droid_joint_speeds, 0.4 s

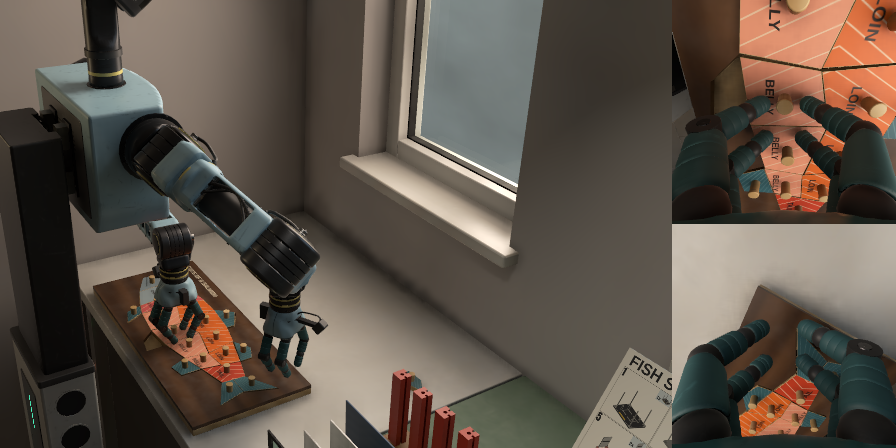R joints 39 76 -89 128 47 -62 -146, 267 -275 898, 0 0 -100, -88 -48 0, 23, tips 19 -20 131, 19 20 131, -19 19 131, -19 -19 131. L joints 21 17 -93 111 20 -92 -82, 151 -15 862, 0 0 -100, 100 6 0, 24, tips 19 21 131, 19 -20 131, -19 -18 131, -19 19 131. Torso joints 862. Base. Camera -408 -1441 1872, 50 74 -44, 84 -55 3

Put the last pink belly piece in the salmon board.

[0.00, 0.00, 0.00, 0.00, 0.00, 0.00, 0.00, 0.79, 0.000, 0.000, 0.000, 0.000, 0.000, 0.000, 0.000, 0.000, 0.000, 0.000, 0.000, 0.000, 0.04, 0.00, 0.04, 0.22, 0.06, -0.21, 0.04, 0.79, 0.000, 0.000, 0.000, 0.000, 0.000, 0.000, 0.000, 0.000, 0.000, 0.000, -0.005, 0.000, 0.000, 0.000, 0.000, 0.000]
